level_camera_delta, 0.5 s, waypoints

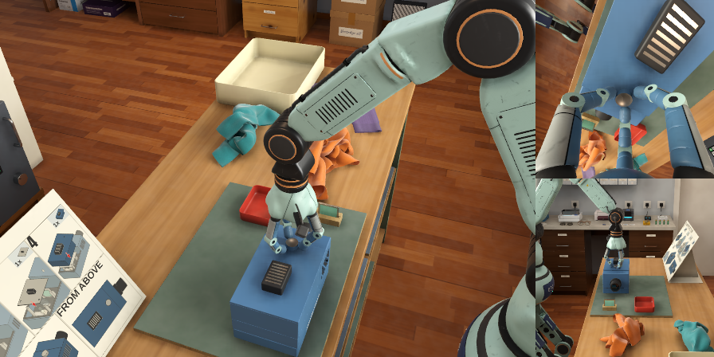R 31 729 687, 1 100 0, -94 1 35, 31, tips 0 -23 146, 21 12 146, -20 12 147. Base. Camera 1679, -1 64 77, 100 2 0

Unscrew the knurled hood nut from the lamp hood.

R500500500501626500499t500500500i500500500m500500500 B500500500
